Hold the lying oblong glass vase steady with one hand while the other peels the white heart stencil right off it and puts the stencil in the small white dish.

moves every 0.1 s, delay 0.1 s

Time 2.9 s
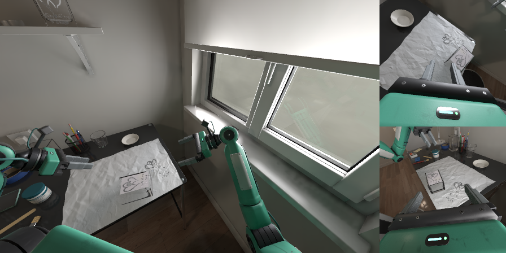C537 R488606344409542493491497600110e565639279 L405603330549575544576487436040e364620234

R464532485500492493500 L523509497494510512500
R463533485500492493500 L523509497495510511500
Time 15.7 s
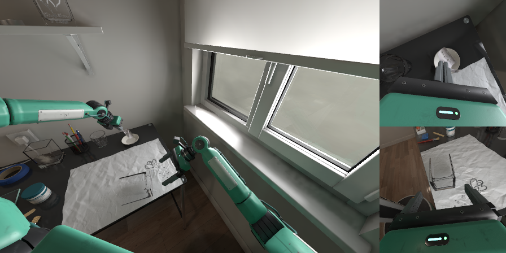C537 R470626335421556475470500596110e569634285 L394620408505588547600500490001e362533302

L500505499
L500512499
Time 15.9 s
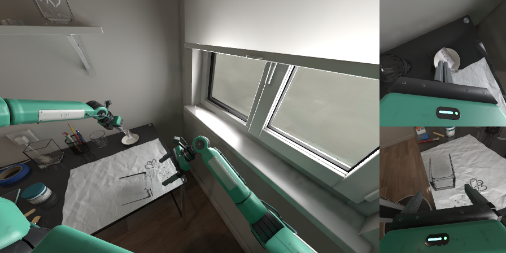C537 R470626335421556475470500596110e569634285 L394621408505588547600500490001e362533303

L500520499
L500524500
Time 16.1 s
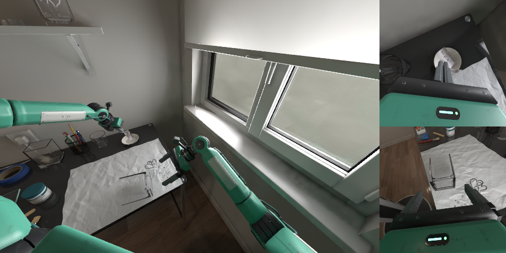C537 R470626335421556475470500596110e569634285 L394624408505588547600500490001e363533304

L500524499e506509513
L500523499e505509511
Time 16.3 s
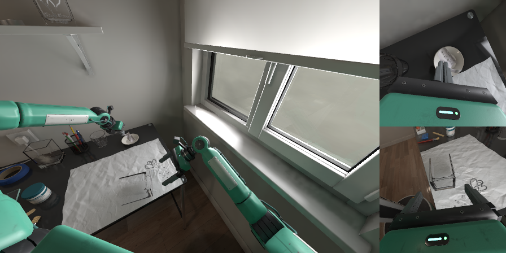C537 R470626335421556475471500596110e569634285 L394630408505588547600500490001e364534306

L500521499e506508511
L501517499e506506510
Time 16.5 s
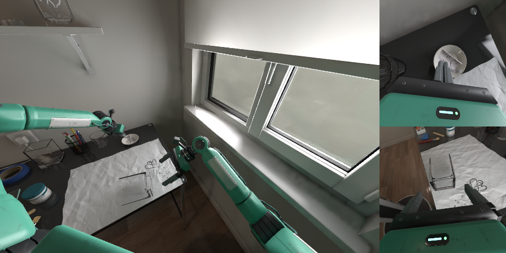C537 R470626335421556475470500596110e569634284 L394636408505588547600500490001e365536308

L501512498e505505508
L501506498e504503506
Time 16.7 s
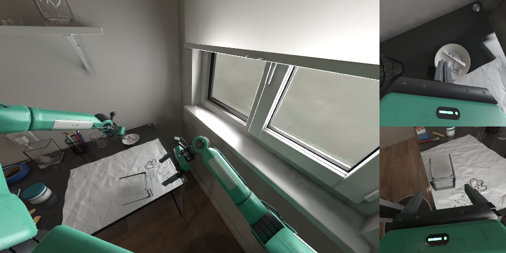C537 R470626335421556475471500596110e569634284 L394639408505588547600500490001e366538309

Le502503504
hold
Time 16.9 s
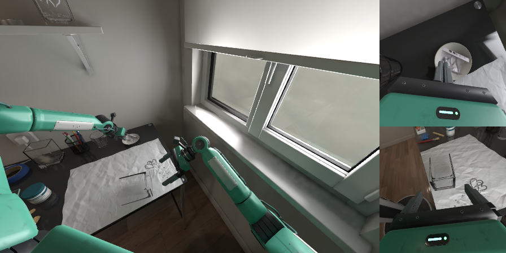C537 R470626335421556475471500596110e569634284 L394640408505588547600500490001e366538310

hold
hold
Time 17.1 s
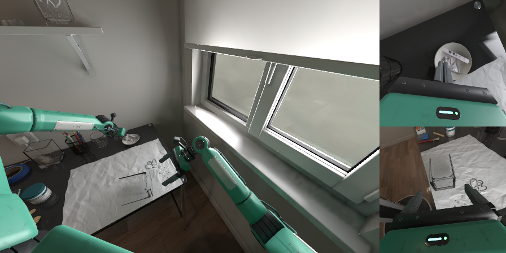C537 R470626335421556475470500596110e569634284 L394641408505588547600500490001e366538310

hold
L501499499500500500520
hold
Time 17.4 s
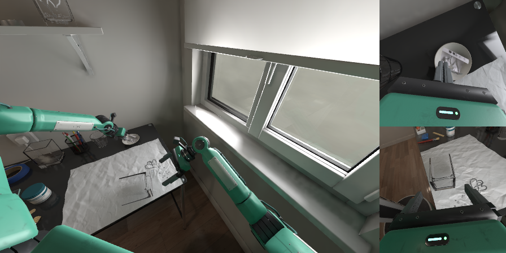C537 R470626335421556475470500596110e569634284 L394641408505588547600500490001e366538310

hold
hold
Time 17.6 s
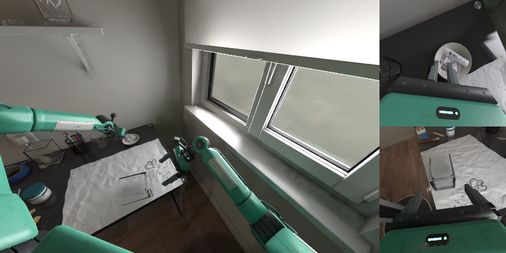C537 R470626335421556475470500596110e569634284 L394641408505588547600500490021e366538310

L500496498
L500492497
L500486494
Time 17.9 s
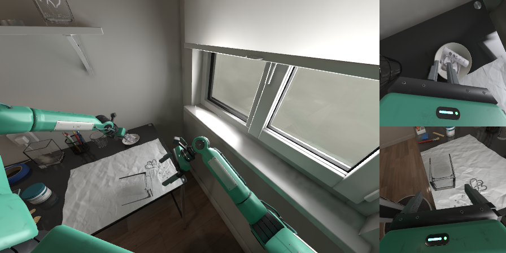C537 R470626335421556475470500596110e569634284 L394640408505588547600500490021e366538310

L500479492
L500471488500500500538
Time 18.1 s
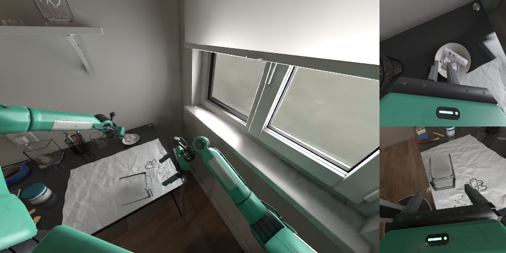C537 R470626335421556475470500596110e569634284 L394638407505588547600500490021e365537308

L499464483
L498461480
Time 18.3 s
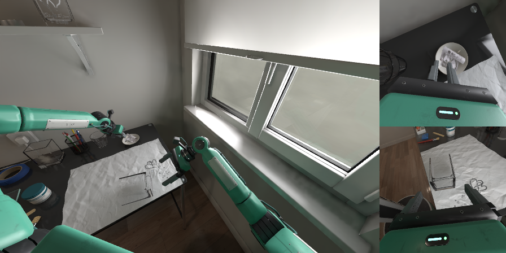C537 R470626335421556475470500596110e569634284 L394632405505588547600500490021e363536304

L498462479
L498468482e485508475
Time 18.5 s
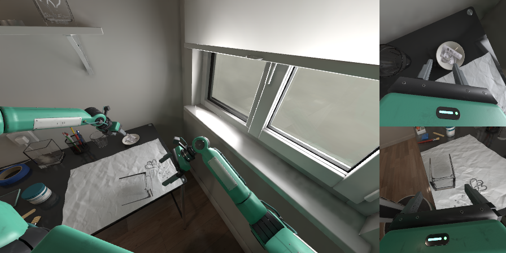C537 R470626335421556475470500596110e569634284 L393624401505588547599499490060e358536297

L499478487e490508484
L500487492e496504493
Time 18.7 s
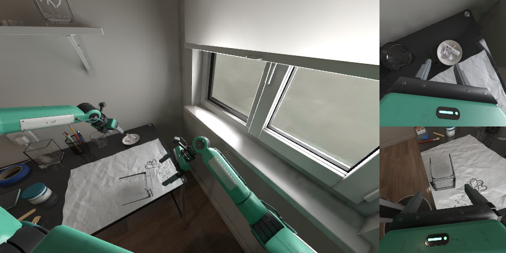C537 R470626335421556475470500596110e569634285 L393617398505588547599499490059e354538291

Le500500500
hold
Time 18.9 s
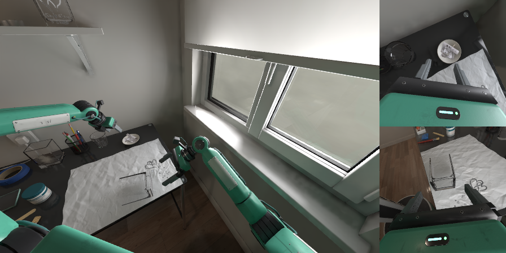C537 R470626335421556475470500596110e570634285 L393614396505588547599499490059e353539289

hold
hold
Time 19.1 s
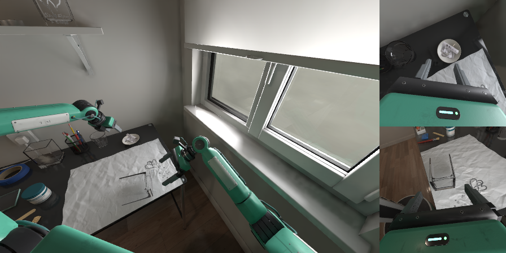C537 R470626335421556475470500596110e569634285 L393614396505588547599500490059e353539289

L500498498
hold
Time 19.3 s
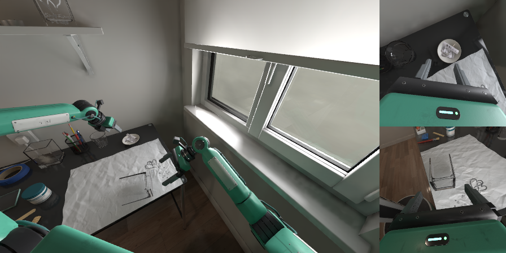C537 R470626335421556475470500596110e569634285 L393614396505588547599500490059e353539289

hold
L501498499500500501500
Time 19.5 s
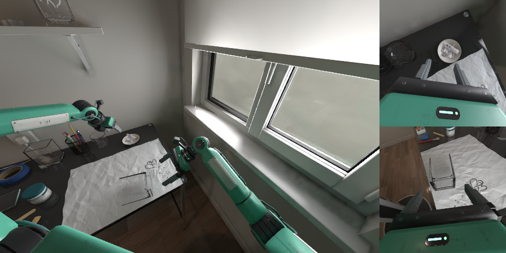C537 R470626335421556475470500596110e569634285 L393614396505588547599499490059e353540289

hold
hold
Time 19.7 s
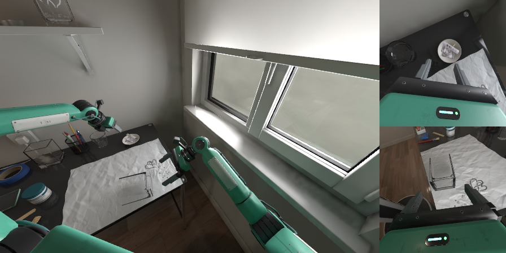C537 R470626335421556475470500596110e569634285 L393614396505588547599500490059e353539289

L500499498
hold
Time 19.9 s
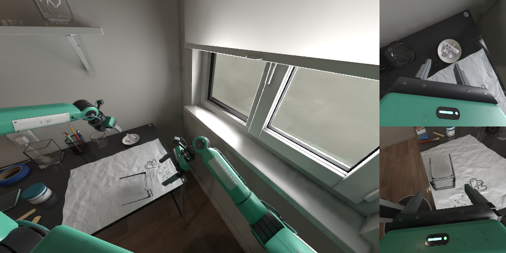C537 R470626335421556475470500596110e569634284 L393614396504588547599500490059e353539289

hold
hold
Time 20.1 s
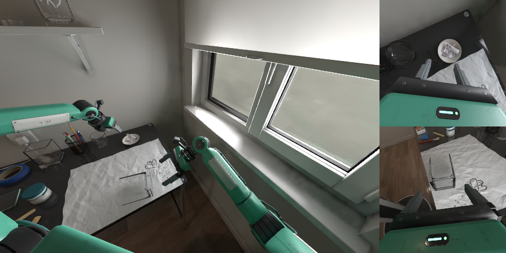C537 R470626335421556475470500596110e570634285 L393614396505588547599500490059e353539289

hold
hold
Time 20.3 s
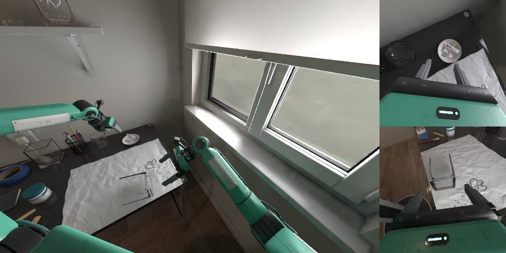C537 R470626335421556475470500596110e569634285 L393614396504588547599500490059e353539289

done
